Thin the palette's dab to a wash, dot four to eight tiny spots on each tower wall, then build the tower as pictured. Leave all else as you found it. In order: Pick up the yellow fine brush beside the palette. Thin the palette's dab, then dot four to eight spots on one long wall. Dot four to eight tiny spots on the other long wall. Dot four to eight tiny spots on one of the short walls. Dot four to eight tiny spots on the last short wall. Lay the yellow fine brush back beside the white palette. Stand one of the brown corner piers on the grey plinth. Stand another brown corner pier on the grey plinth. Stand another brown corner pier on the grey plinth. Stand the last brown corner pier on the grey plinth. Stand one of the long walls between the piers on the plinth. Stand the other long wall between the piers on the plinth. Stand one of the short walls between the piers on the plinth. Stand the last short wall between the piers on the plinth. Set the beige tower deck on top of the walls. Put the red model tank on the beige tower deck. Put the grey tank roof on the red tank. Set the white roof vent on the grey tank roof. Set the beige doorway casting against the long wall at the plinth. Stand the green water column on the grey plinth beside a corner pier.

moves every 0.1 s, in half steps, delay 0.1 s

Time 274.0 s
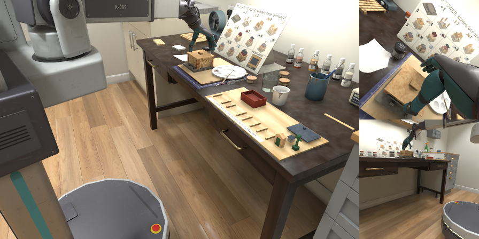C533 R527606572493600501587506550093t515487620i519607618m504593623r488599620l472601598e495550534

Rm502469471r504457461l509447470
Rr503482472l506473473
Rm501497494l503493487
Rr500498495
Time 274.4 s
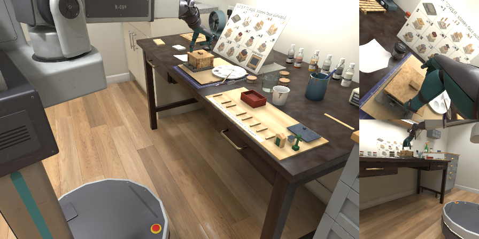C533 R527606572493600501587506550066t515490622i516603619m506537589r491534583l480535578e495550534

R506498492t500504500i500497501l502499495
R511496479t500507500i499494502r500499498
R521494455501502498500t500510500i499491503
R534494430t500511500i499490503
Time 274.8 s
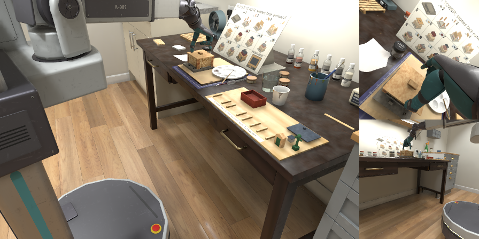C533 R528605570493600501587506550060t515493622i516601620m506537587r491532579l481533572e495550532

R544498406501502498500t500504500i500495501m500499499
R554504386499502497500t501521500i501480502m500498496r500499497l501499498
R559508375499504497500t500501500i500498501m500500499r500500499l501500500
R562510372499504497500t500501499i500498500
